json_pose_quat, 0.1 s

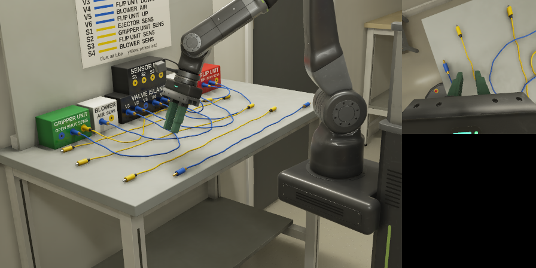R 350 344 103, 6 40 -92, 99 -12 1, 26. Base. Camera -733 1213 589, 70 -63 -35, -68 -73 -4
{"arm": {"position": [0.350, 0.344, 0.103], "rotation": [0.134, -0.732, -0.649, -0.156], "gripper": 0.026}, "base": [0.000, 0.000, 0.000]}

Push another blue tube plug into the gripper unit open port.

{"arm": {"position": [0.314, 0.361, 0.095], "rotation": [0.150, -0.678, -0.705, -0.145]}}
